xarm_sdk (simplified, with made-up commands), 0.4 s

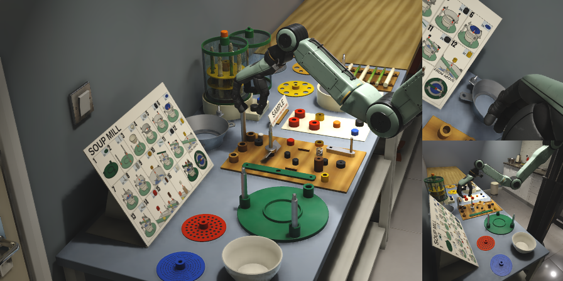R 751 -98 175, 0 0 -100, 100 0 0, 35, tips 20 29 148, 31 83 150, 8 84 150, -14 49 80. Base. Camera -66 1457 1059, 46 -74 -49, -87 -50 -6
arm.set_servo_cartesian([751.5, -98.1, 175.4, 179.9, -0.3, 90.0])
arm.set_gripper_position(259)
arm.move_thumb(19.7, 29.2, 148.5)
arm.move_index(30.8, 83.2, 150.0)
arm.move_middle(8.4, 83.7, 150.1)
arm.move_ring(-13.6, 48.6, 79.7)
base.move(0.0, 0.0, 0.0)

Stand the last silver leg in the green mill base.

arm.set_servo_cartesian([808.6, -158.9, 163.9, 179.3, 0.0, 89.9])
arm.move_thumb(19.8, 29.4, 149.3)
arm.move_index(30.8, 84.1, 150.1)
arm.move_middle(8.5, 83.6, 150.1)
arm.move_ring(-13.6, 48.5, 79.3)
base.move(-0.1, 0.0, 0.0)
